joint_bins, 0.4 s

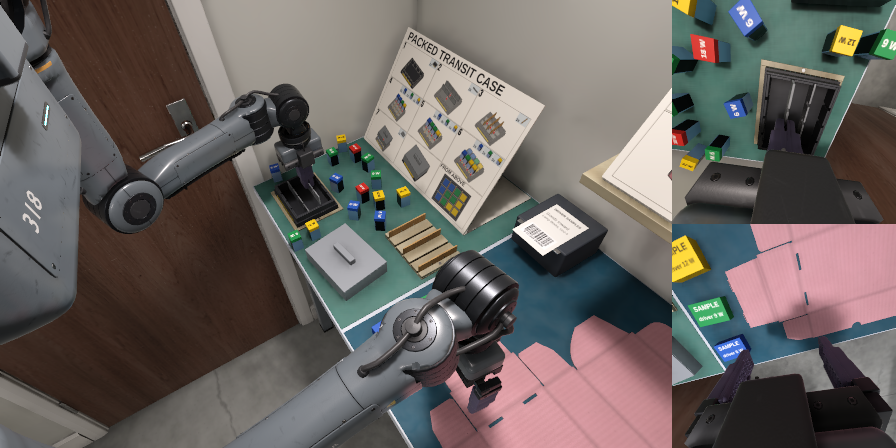R joints -2 -1 -10 103 -5 -102 15, 414 -168 134, 0 0 -100, 0 -100 0, 94. L joints -4 -3 29 96 -27 -90 -86, 367 390 61, 0 0 -100, -99 -11 0, 2. Torso joints 595. Base. Camera 239 -351 739, 15 64 -75, 92 -37 -13

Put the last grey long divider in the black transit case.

128 128 128 128 128 128 128 255 127 131 125 123 129 133 130 0 128 128 128 128
